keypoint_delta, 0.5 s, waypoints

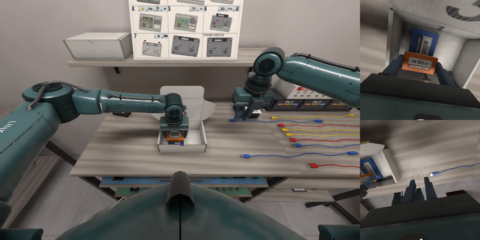R 237 325 338, 0 100 1, 100 0 0, 23. L -22 449 347, 0 99 16, 100 0 1, 81. Base. Head 0 45. Camera 1318, 0 71 71, 100 0 0

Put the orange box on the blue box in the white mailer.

R500500501499501499499501499 L500534500511499501489500501 B500500500 E500500
